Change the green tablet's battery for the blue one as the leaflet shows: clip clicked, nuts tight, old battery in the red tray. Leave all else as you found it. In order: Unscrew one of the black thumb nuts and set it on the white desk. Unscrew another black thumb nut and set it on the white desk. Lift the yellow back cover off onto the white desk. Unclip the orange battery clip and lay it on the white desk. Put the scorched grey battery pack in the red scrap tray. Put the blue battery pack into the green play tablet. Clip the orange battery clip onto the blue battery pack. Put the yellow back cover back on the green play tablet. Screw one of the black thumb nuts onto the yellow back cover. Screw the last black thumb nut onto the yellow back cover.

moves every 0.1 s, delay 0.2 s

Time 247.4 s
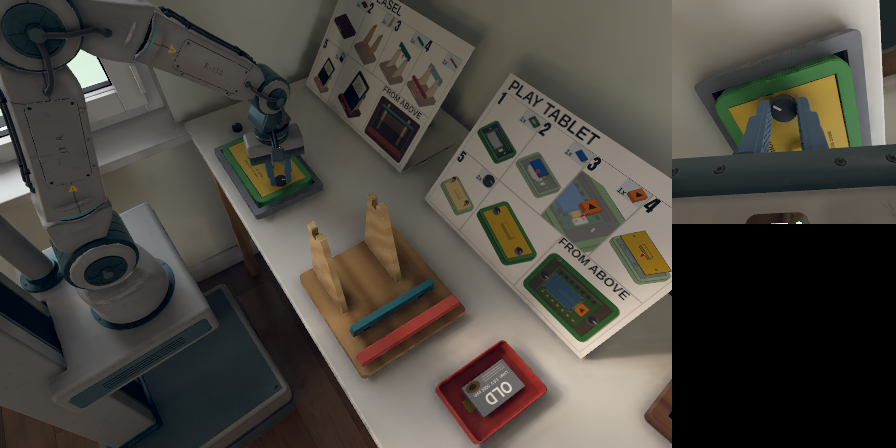C553 R466669406500600500402500478024e412555363

R500500500500561499500
R500500500499561499500
R501500500499560499500
R501500500499560499500
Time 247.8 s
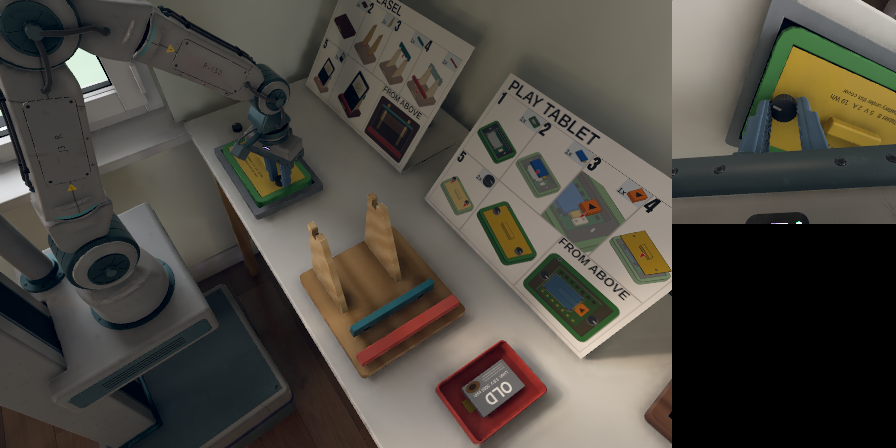C553 R466669406500600500419500559024e412555364

R500500500500561499500
R500500500500561499500
R500501500499561499500
R500501500499561500500
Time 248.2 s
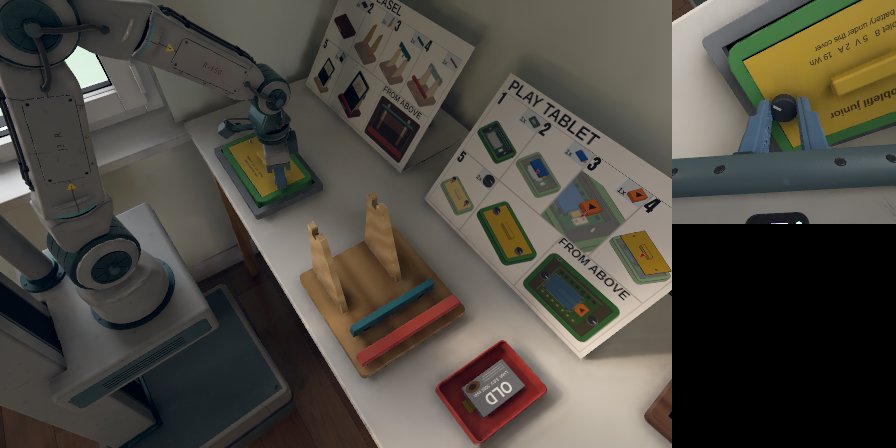C553 R466669406500600500490500600024e411555365

R500501500500561500500
R500501500500561500500
R500501500499561500500
R500501501499558499500e496501507
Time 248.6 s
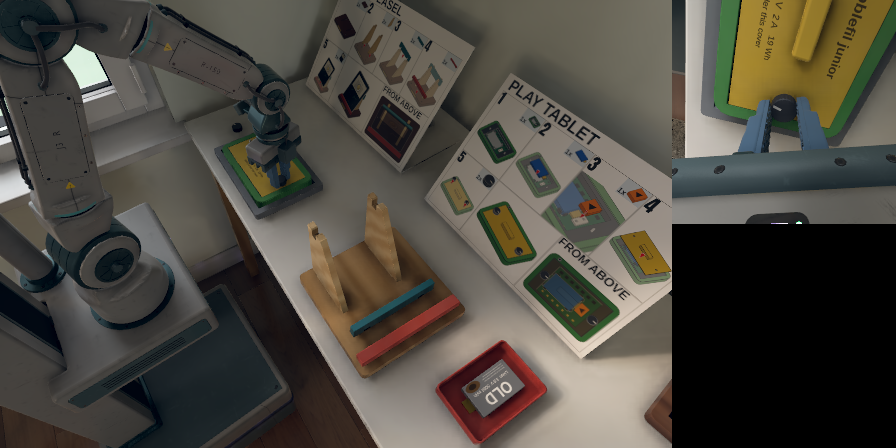C553 R466669406500600500568500573024e410555366

R500501501499553499500
R500501501500542499500
R500500500500523500500
hold
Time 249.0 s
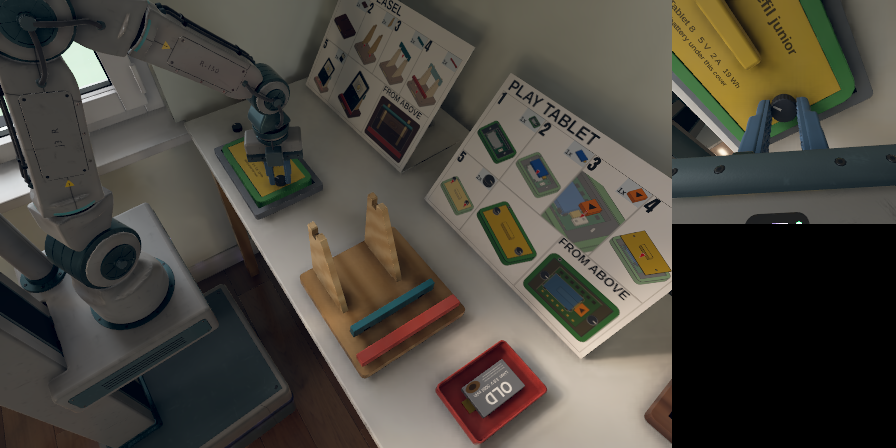C553 R466669406500600499600500502024e409556368

hold
R501500500500500500510
hold
R500500500500499500500
